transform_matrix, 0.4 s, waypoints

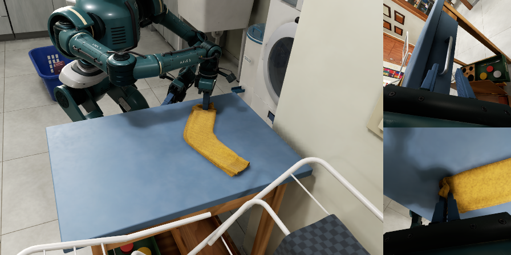R 524 -71 835, 3 -5 -100, 29 -95 6, 4. L 345 -85 764, 4 -96 -28, -33 26 -91, 36. Base. Camera 945 -1002 1494, -36 71 -60, 87 49 5
right matrix: 0.955 0.293 0.033 0.524 0.295 -0.954 -0.050 -0.071 0.017 0.058 -0.998 0.835; gripper: 0.004
left matrix: -0.944 -0.327 0.036 0.345 -0.125 0.257 -0.958 -0.085 0.304 -0.910 -0.283 0.764; gripper: 0.036
base: 0.000 0.000 0.000

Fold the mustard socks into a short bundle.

right matrix: 0.951 0.308 0.013 0.488 0.308 -0.951 -0.011 -0.045 0.009 0.014 -1.000 0.837; gripper: 0.000
left matrix: -0.943 -0.331 0.036 0.346 -0.126 0.255 -0.959 -0.085 0.308 -0.909 -0.282 0.763
